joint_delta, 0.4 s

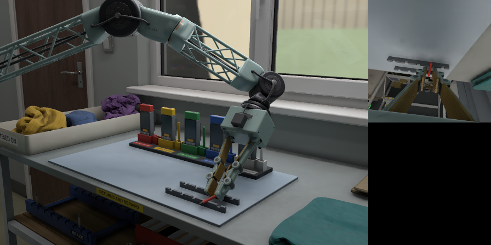R joints 55 64 58 -36 89 -44, 377 -843 44, -71 0 -70, 0 -100 0, 22. Torso joints 19. Base. Camera -414 -1410 439, 74 64 -22, 65 -76 0

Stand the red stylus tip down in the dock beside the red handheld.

R500500502500498501479 B500500500
